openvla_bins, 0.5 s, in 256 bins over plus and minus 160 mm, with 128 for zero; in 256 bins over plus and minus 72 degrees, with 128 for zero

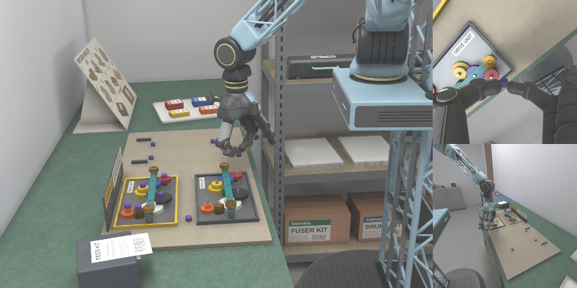R 62 21 1419, 5 91 41, 66 -34 67, 8, tips 0 -18 158, 30 110 169, 0 13 160, -30 110 169. Base. Camera 639, -3 -93 -37

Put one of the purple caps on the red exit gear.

121 146 115 127 90 112 0 128 128 128 128 128 128 128 128 128 128 128 128 128 128 128
